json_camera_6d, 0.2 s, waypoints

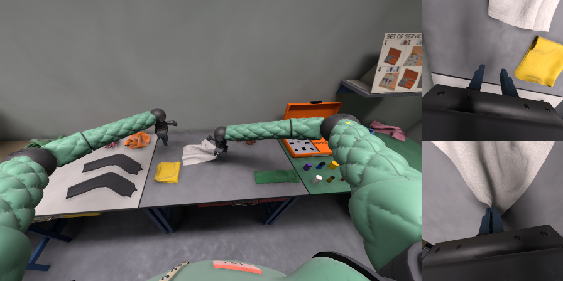R 57 112 938, 0 71 70, 34 -66 67, 2. L -304 7 952, 0 71 70, 8 70 -71, 34. Base. Head -5 44. Camera 1581, 0 -71 -70
{"right": {"position": [0.057, 0.112, 0.938], "rotation": [-0.939, -0.244, 0.244, 0.345, -0.658, 0.669], "gripper": 0.002}, "left": {"position": [-0.304, 0.007, 0.952], "rotation": [0.997, -0.060, 0.056, 0.082, 0.698, -0.711], "gripper": 0.034}, "base": [0.000, 0.000, 0.000], "head": [-0.088, 0.767]}

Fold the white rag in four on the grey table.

{"right": {"position": [0.069, 0.111, 0.942], "rotation": [-0.967, -0.180, 0.179, 0.253, -0.678, 0.690], "gripper": 0.000}, "left": {"position": [-0.266, 0.023, 0.943], "rotation": [0.997, -0.061, 0.054, 0.081, 0.697, -0.713], "gripper": 0.034}, "base": [0.000, 0.000, 0.000], "head": [-0.088, 0.767]}
